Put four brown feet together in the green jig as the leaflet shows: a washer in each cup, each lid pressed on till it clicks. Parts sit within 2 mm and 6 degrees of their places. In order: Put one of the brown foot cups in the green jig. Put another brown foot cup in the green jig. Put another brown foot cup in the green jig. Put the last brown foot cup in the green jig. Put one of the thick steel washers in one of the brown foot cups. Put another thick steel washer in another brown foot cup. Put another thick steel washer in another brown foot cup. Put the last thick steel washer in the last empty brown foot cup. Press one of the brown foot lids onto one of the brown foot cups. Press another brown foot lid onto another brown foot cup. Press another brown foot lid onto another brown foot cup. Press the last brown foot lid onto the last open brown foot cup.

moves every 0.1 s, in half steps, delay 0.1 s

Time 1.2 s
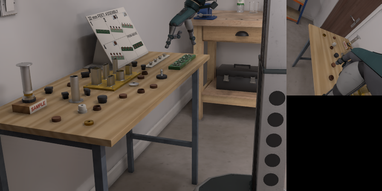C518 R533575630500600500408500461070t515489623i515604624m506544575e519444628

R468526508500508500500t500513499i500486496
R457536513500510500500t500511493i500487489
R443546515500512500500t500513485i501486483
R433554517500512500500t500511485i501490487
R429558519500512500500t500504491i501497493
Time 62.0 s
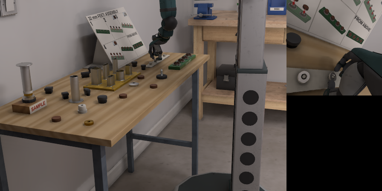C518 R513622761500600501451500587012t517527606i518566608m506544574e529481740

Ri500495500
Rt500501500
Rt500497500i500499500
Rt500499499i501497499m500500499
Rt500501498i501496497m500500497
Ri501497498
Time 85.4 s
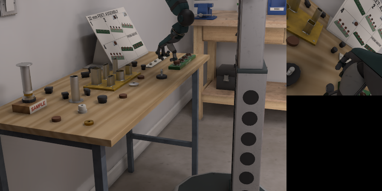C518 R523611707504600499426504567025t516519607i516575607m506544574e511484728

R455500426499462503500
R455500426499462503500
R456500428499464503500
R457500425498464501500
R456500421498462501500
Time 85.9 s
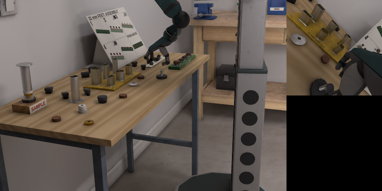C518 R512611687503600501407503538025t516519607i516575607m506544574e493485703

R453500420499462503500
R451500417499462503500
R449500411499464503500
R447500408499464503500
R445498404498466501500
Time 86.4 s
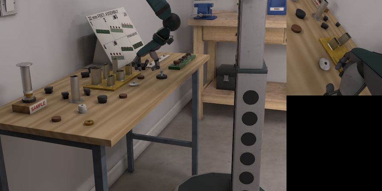C518 R498611665501600501400501503025t516519607i516575607m506544574e485481672

R444498400498468501500
R444500400498470501500
R444502400498472501500
R445504402498476501500
R451514410498480501500
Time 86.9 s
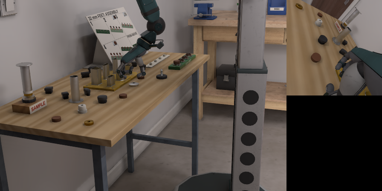C518 R483611639500600501404500474025t517519607i516575607m506544574e488473646

R459522424498484501500
R472528449498490501500
R488530473
R495520489498498501500
hold
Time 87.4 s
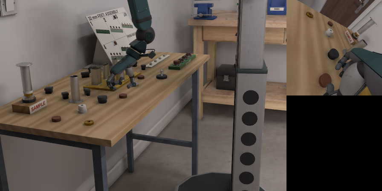C518 R475618624500600500407500464025t516519607i516575607m506544574e491477635

hold
hold
R502514499
R504528500
R504530500
R500524500
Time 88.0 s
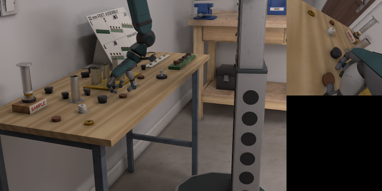C518 R475622624500600500407500463025t516519607i516575607m506544574e491481634

R501514502
hold
hold
Rt500506500i500494500
Rt501512500i501488500
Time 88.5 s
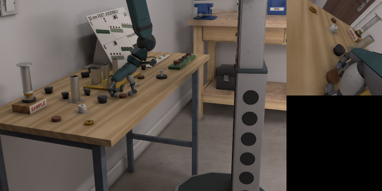C518 R475625624500600500407500463025t517519607i516575607m506544574e491485634

hold
Rt501505500i500498500
Rt499496499i500499499
R500500500t499498498i501496497m500500497
Rt499500498i501494497
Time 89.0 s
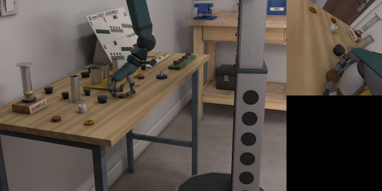C518 R475625624500600500407500463017t517524607i517568608m507544574e491485634

Rt500503498i501496498m500500497
Rt501506498i501495499m500500497
Rt501505499m500500497
Ri501494499m500500497
R500498500i501493498m500500497
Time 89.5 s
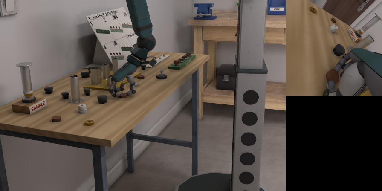C518 R475625624500600500407500463015t517525606i518567608m507544569e491485634

R500484500m500500497
R502466504
R509450516500502500500m500500497
R520444535500506500500
R534454561500514500500
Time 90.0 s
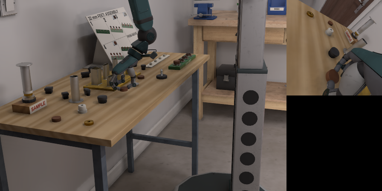C518 R476616626499600500406499465015t518525607i518567608m507544564e491478635

R546472582500520500500t499503498m500501499
R551488593500524500500
R552496595502526499500
R552500595502528499500
R553502597502530499500
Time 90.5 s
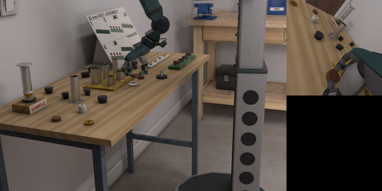C518 R491611651500600500401500487015t518525607i518567608m507545563e486476655

R552502595500534500500
R551500593500536500500
R549500590502536499500
R545500585502536499500
R545502580502536499500
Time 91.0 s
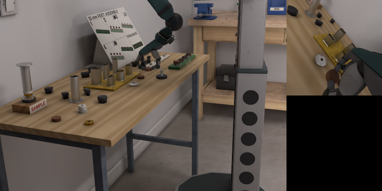C518 R504611675500600500402500521015t518525607i518567608m507545563e486483683

R544500577502536499500
R542500573502536499500
R540500574502536499500
R539500572502536499500
R539500572502536499500
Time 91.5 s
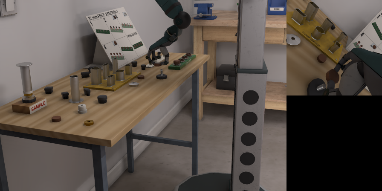C518 R514611693500600500413500550015t518525607i518567608m507545563e494486705

R541500571502536499500
R542500573502536499500
R543500575502536499500
R544500579502536499500
R546500582502536499500
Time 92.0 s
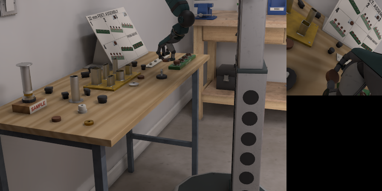C518 R525611713500600500435500576015t518525607i518567608m507545563e512485729

R550500585500536500500
R554498590500536500500
R557500591500534500500
R552500586502528499500
R546502573501522497500
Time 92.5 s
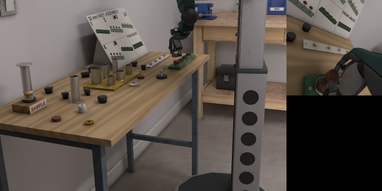C518 R538611736500600500463500593015t518525607i518567608m507545563e537478744

R535504559500516500500
R524504539500512500500
R514502520
hold
hold
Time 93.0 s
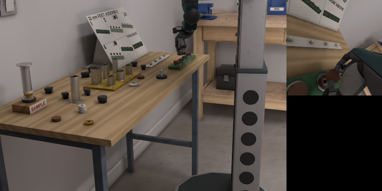C518 R544612748500600500474500597015t518525607i518567608m507545563e548475747

R502500499
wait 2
R501510497
R501520497
R501526497
R501528497
